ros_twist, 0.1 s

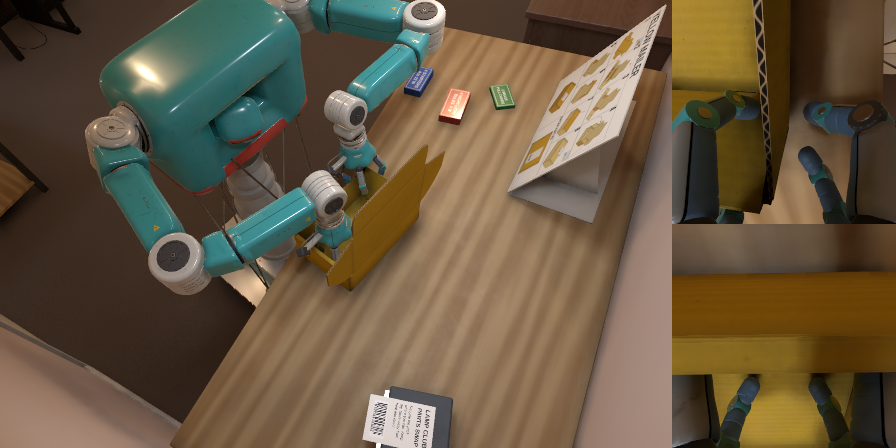R 461 -83 16, 0 2 -100, -68 73 1, 64, tips 0 -39 124, 39 0 123, 0 39 123, -38 0 123. L 397 90 38, 16 -1 -99, -72 -69 -11, 43, tips 0 29 122, 33 0 122, 0 -28 121, -26 0 121. Base. Camera 890 -416 939, -43 34 -83, 75 66 -12

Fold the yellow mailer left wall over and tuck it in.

right_twist: {linear: {x: 0.000, y: 0.000, z: 0.000}, angular: {x: 0.00, y: 0.00, z: 0.00}}
right_gripper: {position: 0.065}
right_thumb: {thumb_x: 0.000, thumb_y: 0.000, thumb_z: 0.000}
right_index: {index_x: 0.000, index_y: 0.000, index_z: 0.000}
right_middle: {middle_x: 0.000, middle_y: 0.000, middle_z: 0.000}
right_ring: {ring_x: 0.000, ring_y: 0.000, ring_z: 0.000}
left_twist: {linear: {x: -0.006, y: -0.001, z: -0.005}, angular: {x: 0.03, y: 0.02, z: -0.09}}
left_gripper: {position: 0.043}
left_thumb: {thumb_x: 0.000, thumb_y: 0.000, thumb_z: 0.000}
left_index: {index_x: 0.000, index_y: 0.000, index_z: 0.000}
left_middle: {middle_x: 0.000, middle_y: 0.000, middle_z: 0.000}
left_ring: {ring_x: 0.000, ring_y: 0.000, ring_z: 0.000}
cmd_vel: {linear: {x: 0.000, y: 0.000}, angular: {z: 0.00}}
